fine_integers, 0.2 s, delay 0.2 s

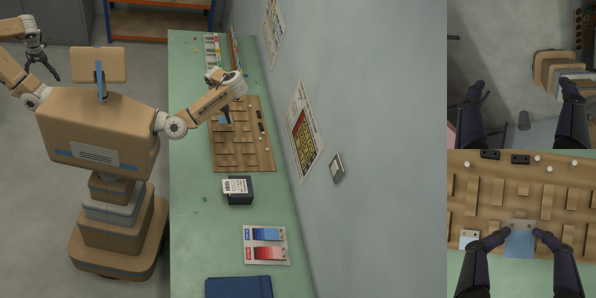R 397 -481 115, 13 -34 -93, -94 -35 -1, 37, tips 0 -27 146, 0 27 147. L 290 414 234, 0 0 -100, 0 -100 0, 126, tips 0 75 146, 0 -74 147. Base. Camera -915 -456 1528, 62 -2 -79, 16 -98 15
39738,-48102,11496,23818,-16545,4516,3680,0,-2687,14624,0,2653,14736,28976,41383,23421,31408,12,-38,12610,0,7455,14602,0,-7409,14653,0,0,0

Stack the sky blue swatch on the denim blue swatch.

32148,-52949,14057,23539,-16810,4451,2182,0,-204,13646,0,-963,13029,28913,41341,23454,31410,9,-11,12610,0,7455,14602,0,-7409,14653,2,-6,1
